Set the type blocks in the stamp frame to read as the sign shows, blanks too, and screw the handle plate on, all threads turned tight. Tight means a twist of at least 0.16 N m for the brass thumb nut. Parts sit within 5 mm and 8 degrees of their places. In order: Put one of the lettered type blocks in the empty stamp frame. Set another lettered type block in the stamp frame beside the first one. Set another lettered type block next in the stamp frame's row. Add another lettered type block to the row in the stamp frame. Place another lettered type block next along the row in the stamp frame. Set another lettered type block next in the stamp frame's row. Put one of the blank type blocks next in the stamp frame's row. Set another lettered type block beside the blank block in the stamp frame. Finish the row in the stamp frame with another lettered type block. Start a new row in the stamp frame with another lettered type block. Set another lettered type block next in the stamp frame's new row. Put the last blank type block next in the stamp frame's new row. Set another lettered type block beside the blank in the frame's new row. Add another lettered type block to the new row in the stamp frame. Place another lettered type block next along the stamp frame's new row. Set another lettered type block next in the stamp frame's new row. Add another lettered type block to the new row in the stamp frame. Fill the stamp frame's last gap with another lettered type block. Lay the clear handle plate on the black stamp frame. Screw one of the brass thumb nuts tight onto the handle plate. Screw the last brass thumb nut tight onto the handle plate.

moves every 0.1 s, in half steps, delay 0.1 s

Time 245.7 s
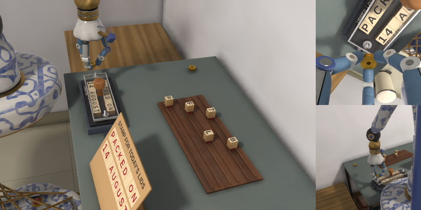C537 R456650502500600500406500465020t500483646i515509646m483509646e427523461

R504502497
R506504496
R508504497
R510504498
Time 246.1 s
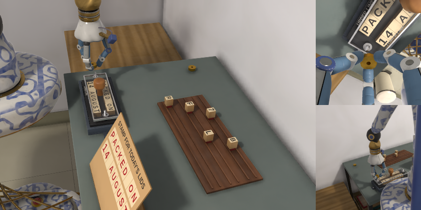C537 R457651501500600500406500465020t500483646i515509646m483509646e428524461

R510506498
R505508498
R503508499
R500506500
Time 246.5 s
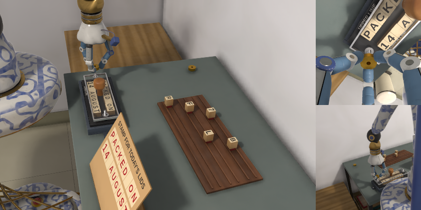C537 R458653501500600500406500465020t500483646i515509646m483509646e430525461

R500506500
R500508500
R500508500
R500508500
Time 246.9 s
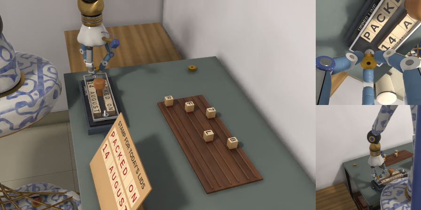C537 R459655501500600500406500465020t500483646i515509646m483509646e432526461

R500508500
R500508500
R500506500
R500506500
